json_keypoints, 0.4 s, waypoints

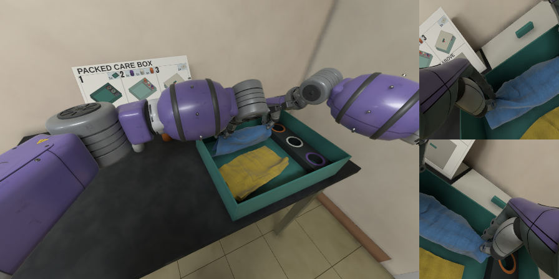R 653 -211 102, 7 2 -100, 93 37 7, 0, tips 16 32 124, 23 45 124, 4 46 125, -12 47 122. L 589 -50 101, 6 2 -100, -93 -37 -7, 0, tips 16 -40 122, 21 -55 125, 4 -55 125, -13 -51 122. Base. Head 0 42. Camera 191 0 442, 74 0 -67, 0 -100 0
{"right": {"points": [645.5, -213.2, 221.7, 644.1, -214.4, 101.2, 662.7, -207.1, 102.6], "thumb": [15.8, 31.9, 124.1], "index": [22.6, 45.3, 124.0], "middle": [3.8, 46.3, 125.3], "ring": [-12.4, 46.9, 121.8]}, "left": {"points": [581.3, -52.8, 221.2, 579.7, -53.6, 100.8, 598.2, -46.2, 102.2], "thumb": [15.8, -40.1, 122.5], "index": [20.7, -54.6, 124.6], "middle": [3.8, -55.3, 124.5], "ring": [-12.5, -51.0, 121.8]}, "base": [0.0, 0.0, 0.000], "head": [0.001, 0.739]}

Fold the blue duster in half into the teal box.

{"right": {"points": [584.8, -237.1, 180.5, 587.3, -236.4, 60.1, 605.9, -229.1, 62.2], "thumb": [16.8, 50.2, 117.9], "index": [19.7, 36.9, 119.9], "middle": [4.2, 41.7, 122.5], "ring": [-12.4, 47.6, 121.8]}, "left": {"points": [520.5, -76.5, 180.8, 522.9, -75.4, 60.4, 541.4, -68.1, 62.5], "thumb": [17.1, -52.9, 117.5], "index": [20.5, -46.1, 121.6], "middle": [4.4, -52.7, 123.5], "ring": [-12.5, -51.8, 121.7]}, "base": [-0.1, -0.2, 0.000], "head": [0.001, 0.737]}
